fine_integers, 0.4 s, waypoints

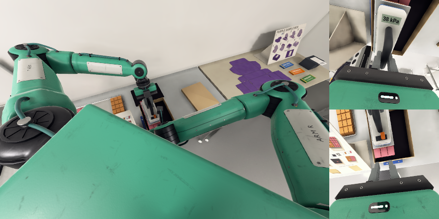R 293 153 208, 32 36 -88, 75 -66 0, 26. L 395 264 218, -24 -29 -93, 75 -66 1, 18. Base. Camera 118 34 745, 47 23 -85, 44 -90 0
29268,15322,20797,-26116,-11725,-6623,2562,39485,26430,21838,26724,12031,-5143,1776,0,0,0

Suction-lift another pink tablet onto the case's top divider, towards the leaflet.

29217,15292,20811,-26114,-11726,-6633,2562,39001,26170,22023,26745,12029,-5034,0,3,3,3
